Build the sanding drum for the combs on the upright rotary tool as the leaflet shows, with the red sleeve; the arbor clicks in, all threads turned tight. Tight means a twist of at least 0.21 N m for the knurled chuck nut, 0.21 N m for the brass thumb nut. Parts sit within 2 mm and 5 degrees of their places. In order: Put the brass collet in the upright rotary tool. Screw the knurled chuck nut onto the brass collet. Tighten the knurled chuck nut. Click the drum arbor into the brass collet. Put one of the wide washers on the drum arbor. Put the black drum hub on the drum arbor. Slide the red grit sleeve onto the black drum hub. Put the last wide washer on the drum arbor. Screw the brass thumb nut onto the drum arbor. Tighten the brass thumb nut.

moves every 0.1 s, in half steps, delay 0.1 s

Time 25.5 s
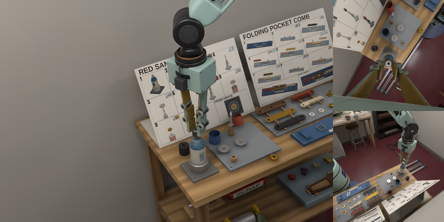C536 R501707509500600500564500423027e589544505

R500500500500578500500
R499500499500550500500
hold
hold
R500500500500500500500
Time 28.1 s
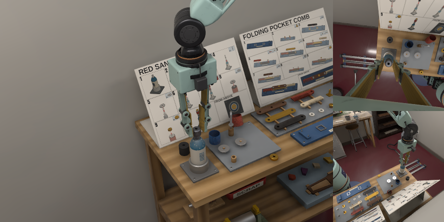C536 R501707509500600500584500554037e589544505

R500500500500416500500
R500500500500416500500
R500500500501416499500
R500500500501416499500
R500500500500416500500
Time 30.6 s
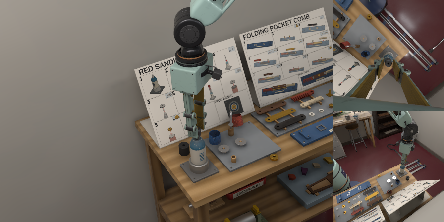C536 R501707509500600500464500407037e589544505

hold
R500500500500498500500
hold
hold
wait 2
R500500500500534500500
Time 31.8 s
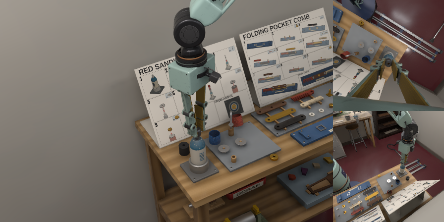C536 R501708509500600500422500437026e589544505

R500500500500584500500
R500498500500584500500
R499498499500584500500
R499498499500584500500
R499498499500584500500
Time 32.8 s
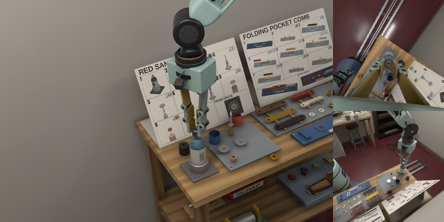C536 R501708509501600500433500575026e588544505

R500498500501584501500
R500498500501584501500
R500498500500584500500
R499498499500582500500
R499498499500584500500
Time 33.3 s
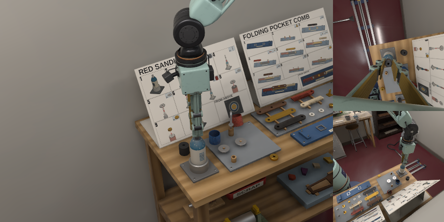C536 R501708509501600500503500600026e589544505

R499498499501584501500
R500498500500584500500
R500498500500584500500
R500498500500584500500
R499498499500584500500
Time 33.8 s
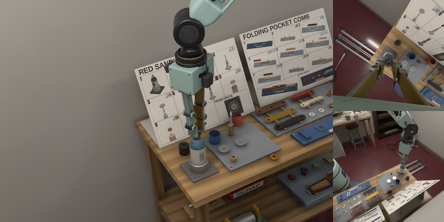C536 R501708509500600500571500571026e589544505

R499498499500584500500
R500498500500584500500
R500498500500584500500
R500498500500584500500
R499498499500584500500
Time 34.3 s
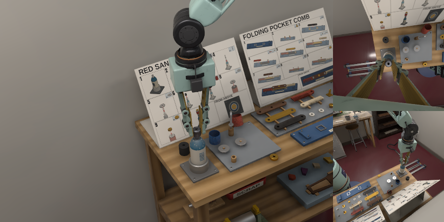C536 R501708509501600500600499503026e588544505

R499498499500584500500
R500498500501584501500
R500498500501584501500
R500498500499582501500
R500498500499584501500
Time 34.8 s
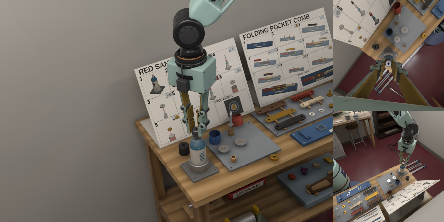C536 R501708509501600500574500433026e588544505

R499498499501584501500
R499498499500578500500
R499498499500550500500
hold
hold
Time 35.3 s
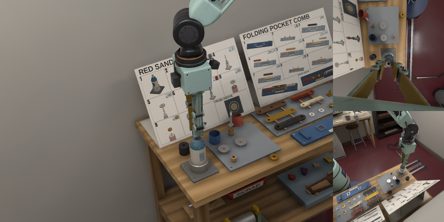C536 R501708509501600500524500403026e588544505

hold
R500498500500500500510
hold
hold
hold
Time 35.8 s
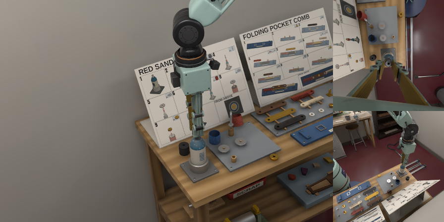C536 R501707509501600500523500403037e588544505

R500500500
hold
R500500500500482500500
R500502500500450500500
R500502500500424500500
R500502500500416500500
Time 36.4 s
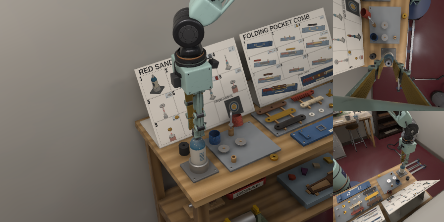C536 R501708509501600500545500411037e588544505

R500500500500416500500
R500500500500416500500
R500500500500414500500
R500500500500416500500
R500500500500416500500
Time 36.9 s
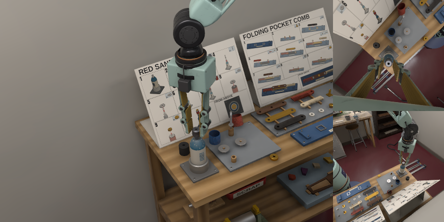C536 R501708509500600501594500467037e589544505

R500500500500416500500
R500500500500416500500
R500500500500416500500
R500500500500418500500
R500500500499418499500
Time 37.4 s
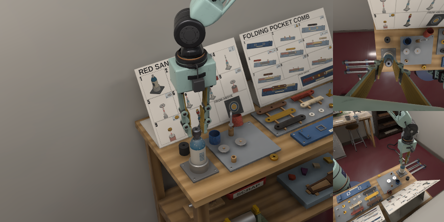C536 R501708509500600500591500541037e589544505

R500500500499416499500
R500500500500416500500
R500500500500416500500
R500500500500416500500
R499500501500416500500
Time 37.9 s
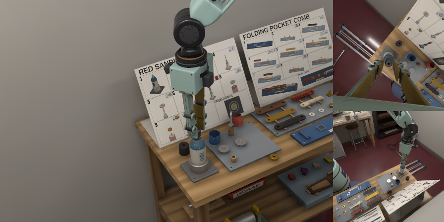C536 R501708509500600500539500592037e589544505

R500500500500416500500
R500498500500416500500
R500500500500416500500
R500500500500416500500
R500500500500416500500
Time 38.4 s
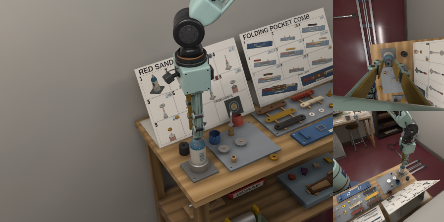C536 R501708509500600500464500593037e589544505

R500500500500418500500
R500500500500418500500
R500500500500416500500
R500500500500416500500
R500500500500416500500
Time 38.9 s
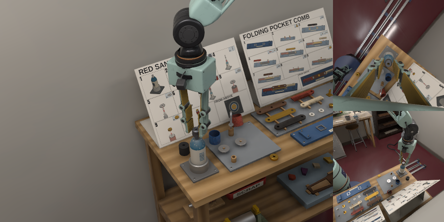C536 R501708509500600500410500544037e588544505

R500500500500416500500
R500500500500416500500
R500500500500416500500
R500500500500418500500
R500500500500416500500
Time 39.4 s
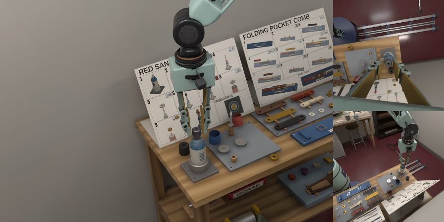C536 R501708509500600500405500470037e588544505

R500500500500416500500
R500500500500416500500
R500500500500418500500
R500500500500416500500
R500500500500434500481
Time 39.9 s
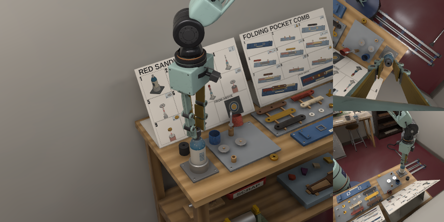C536 R501708509500600500451500413037e588544505

R500500500500466500500
hold
hold
hold
hold
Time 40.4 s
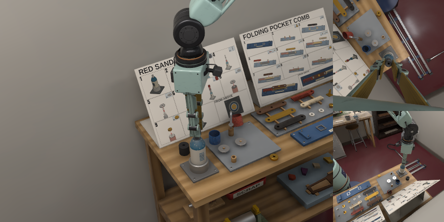C536 R501708509500600500472501404026e588544505

hold
hold
R500500500500534500500
R500500500500568500500
R500500500500584500500
R500500500500584500500
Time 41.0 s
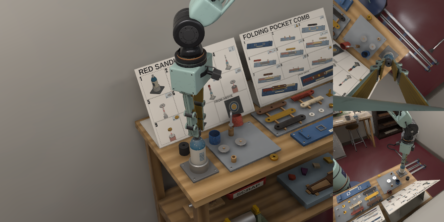C536 R501708509500600500438501421026e588544505

R500500500500584500500
R500500500500584500500
R499500499501584501500
R499500499501584501500
R499500499500584500500
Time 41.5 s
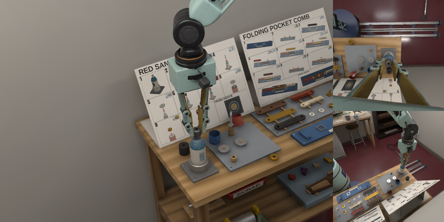C536 R501708509500600501401500486026e588544505

R500500500499584501500
R500500500499584501500
R499500499500584500500
R499500499500582500500
R499500499501582501500
